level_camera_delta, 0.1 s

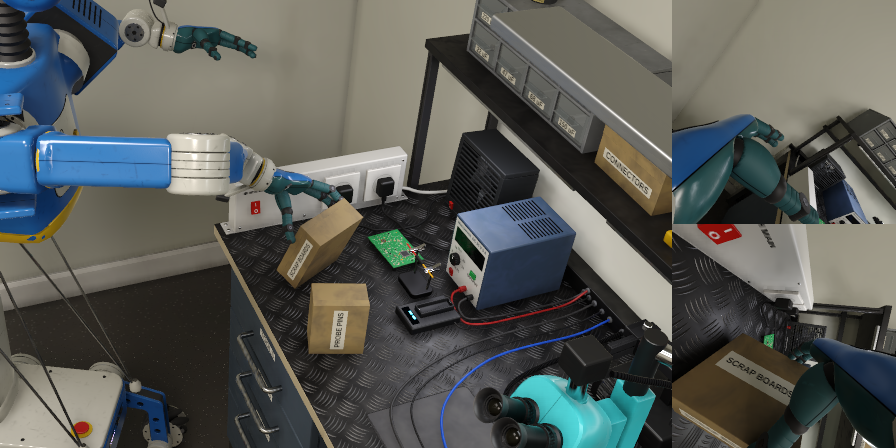R 59 1108 1449, 59 64 -49, 64 -1 76, 96, tips 16 -23 117, 21 116 118, 4 116 120. L -140 957 1850, 78 8 -62, -60 -21 -77, 96, tips 15 12 123, 21 -106 124, 4 -106 125. Base. Camera 2008, 5 60 79, 100 -9 0

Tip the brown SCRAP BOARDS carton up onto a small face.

R486506512487500486500t498534508i500481506m500480503 L500500500500500500500 B500500500
